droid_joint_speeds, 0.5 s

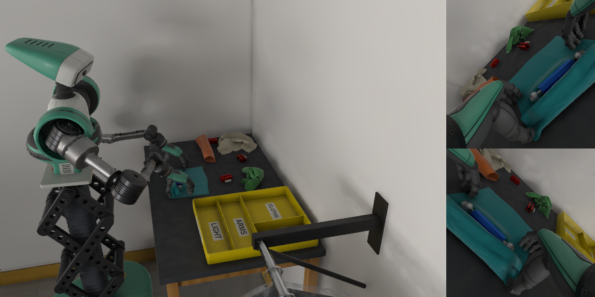R joints 59 38 -93 112 18 -67 80, 420 -31 14, 2 2 -100, 98 18 2, 71, tips 15 -2 122, 21 85 125, 4 82 125, -12 84 122, -28 86 109. L joints -4 26 -16 119 12 -67 17, 421 179 16, 2 0 -100, -99 17 -2, 68, tips 16 -1 123, 21 -84 126, 4 -83 125, -12 -84 121, -28 -86 109. Torso joints 344. Base. Camera 329 -1633 1069, 16 87 -47, 98 -19 -3

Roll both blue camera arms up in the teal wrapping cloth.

[0.01, -0.03, 0.01, -0.05, 0.02, 0.01, -0.03, 0.48, 0.000, 0.009, 0.001, 0.000, 0.000, 0.000, 0.000, 0.000, 0.000, 0.000, 0.000, 0.000, 0.000, 0.000, 0.000, 0.05, -0.01, -0.01, -0.05, 0.01, 0.00, -0.01, 0.39, 0.000, -0.018, 0.003, 0.000, 0.001, 0.000, 0.000, -0.002, 0.000, 0.000, -0.002, 0.000, 0.000, 0.000, 0.000, 0.000, 0.000, 0.000, 0.000]
